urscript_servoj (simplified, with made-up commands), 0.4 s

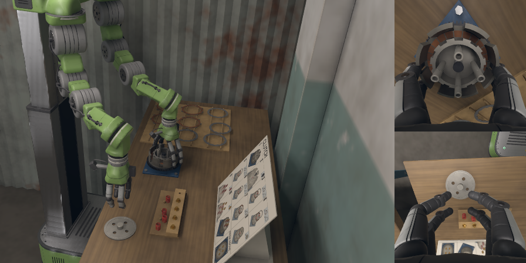R joints 49 5 71 30 131 134 -13, 404 -571 122, 0 0 -100, -8 100 0, 31, tips 18 -24 147, 18 23 146, -18 23 146, -18 -23 146. L joints -43 19 42 37 43 -122 46, 459 -162 41, -2 1 -100, -77 64 3, 121, tips 19 63 151, 18 -74 146, -18 -71 147, -18 71 147. Torso joints 772. Base. Camera 762 -1493 975, -12 85 -51, 98 18 8
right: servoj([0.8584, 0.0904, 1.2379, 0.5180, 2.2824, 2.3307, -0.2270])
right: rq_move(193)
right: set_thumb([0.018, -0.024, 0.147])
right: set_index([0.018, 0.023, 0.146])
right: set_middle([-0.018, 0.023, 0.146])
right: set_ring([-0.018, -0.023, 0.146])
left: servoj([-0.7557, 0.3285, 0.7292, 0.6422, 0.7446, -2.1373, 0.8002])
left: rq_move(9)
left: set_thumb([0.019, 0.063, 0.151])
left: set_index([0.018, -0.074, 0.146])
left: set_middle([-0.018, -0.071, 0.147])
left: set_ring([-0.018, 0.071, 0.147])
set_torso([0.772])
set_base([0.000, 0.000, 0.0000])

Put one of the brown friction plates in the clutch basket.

right: set_index([0.018, 0.023, 0.147])
right: set_middle([-0.018, 0.023, 0.147])
left: servoj([-0.7551, 0.3293, 0.7286, 0.6420, 0.7443, -2.1366, 0.7988])
left: rq_move(0)
left: set_thumb([0.018, 0.073, 0.148])
left: set_index([0.018, -0.072, 0.147])
